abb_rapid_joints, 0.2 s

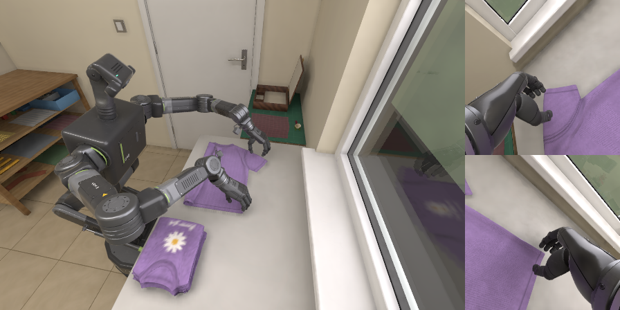R joints 115 34 -105 100 -117 67 -105, 604 -114 45, 0 0 -100, 100 -1 0, 41, tips 15 19 125, 21 75 125, 4 75 126, -13 76 121, -27 78 109. L joints 90 38 -68 87 57 -74 37, 663 186 60, 1 0 -100, -99 15 -1, 44, tips 15 -17 124, 21 -76 125, 4 -77 125, -13 -77 122, -28 -78 109. Torso joints 150. Base. Camera 666 -626 749, -12 74 -66, 99 16 1
T_ROB_R: MoveAbsJ [114.5,33.7,-105.0,100.0,-117.5,67.2,-104.8], vmax, fine, tool0;
T_ROB_R: g_MoveTo 41.3;
T_ROB_R: Set_thumb [15.1,18.9,124.6];
T_ROB_R: Set_index [21.0,75.5,125.4];
T_ROB_R: Set_middle [4.2,74.9,125.8];
T_ROB_R: Set_ring [-12.6,76.1,121.5];
T_ROB_R: Set_little [-27.4,77.6,109.4];
T_ROB_L: MoveAbsJ [90.3,38.3,-67.7,86.6,57.0,-73.6,37.2], vmax, fine, tool0;
T_ROB_L: g_MoveTo 44.2;
T_ROB_L: Set_thumb [14.8,-17.2,124.1];
T_ROB_L: Set_index [21.3,-76.2,125.0];
T_ROB_L: Set_middle [4.0,-76.6,125.1];
T_ROB_L: Set_ring [-12.7,-76.7,121.8];
T_ROB_L: Set_little [-27.8,-78.2,108.9];
Set_torso [149.8];
Set_base [0.0,0.0,0.0];

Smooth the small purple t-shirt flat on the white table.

T_ROB_R: MoveAbsJ [114.8,33.5,-105.8,99.9,-117.3,66.7,-104.5], vmax, fine, tool0;
T_ROB_R: Set_thumb [15.3,18.3,124.6];
T_ROB_R: Set_index [21.0,74.8,126.1];
T_ROB_R: Set_middle [4.2,74.8,125.8];
T_ROB_R: Set_ring [-12.6,75.9,121.5];
T_ROB_R: Set_little [-27.3,77.8,109.4];
T_ROB_L: MoveAbsJ [89.7,41.9,-66.7,94.3,57.5,-76.2,40.1], vmax, fine, tool0;
T_ROB_L: Set_thumb [14.9,-16.6,124.2];
T_ROB_L: Set_middle [4.0,-76.7,125.1];
T_ROB_L: Set_ring [-12.7,-76.4,121.6];
T_ROB_L: Set_little [-27.9,-77.4,109.2];
Set_torso [151.0];
Set_base [0.0,0.1,0.0];
